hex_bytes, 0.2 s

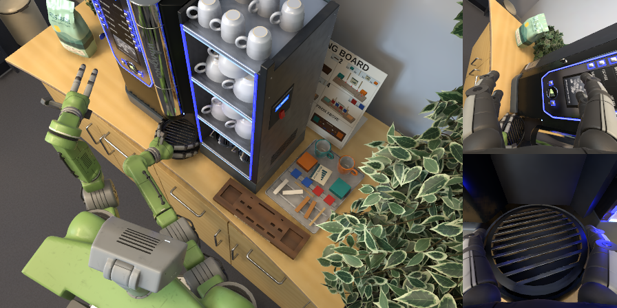R -222 1454 809, 52 47 71, 81 -1 -58, 126, tips 19 -89 138, 18 78 144, -18 84 140, -18 -97 132. L -484 1101 785, -9 44 89, 46 -78 43, 126, tips 18 74 147, 18 -74 147, -18 -74 147, -18 74 147. Base. Camera 1493, -1 89 45, 100 2 0

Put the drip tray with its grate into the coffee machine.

8008008008008008000008027C17CC8008497DD80083E7D38007BF7D1800800800800800800000800800800800800800800800800800800800800800800
